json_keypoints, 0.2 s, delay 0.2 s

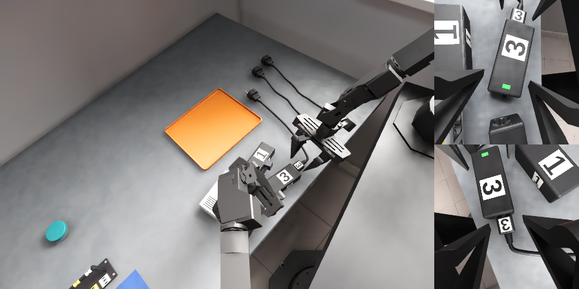R 322 -193 36, 18 43 -88, 93 -36 2, 46. L 356 -86 34, -19 -45 -88, -93 36 2, 63. Camera 266 140 660, 38 -35 -85, -81 -57 -13
{"right": {"points": [299.4, -244.8, 142.3, 290.8, -180.8, 35.9, 352.3, -204.7, 36.9]}, "left": {"points": [378.7, -32.0, 138.7, 317.5, -70.8, 34.4, 395.0, -100.3, 32.9]}}

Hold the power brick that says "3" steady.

{"right": {"points": [299.5, -245.0, 127.3, 291.3, -181.4, 20.6, 352.6, -205.8, 21.7]}, "left": {"points": [378.8, -32.2, 123.3, 317.9, -70.9, 18.8, 395.4, -100.4, 17.5]}}
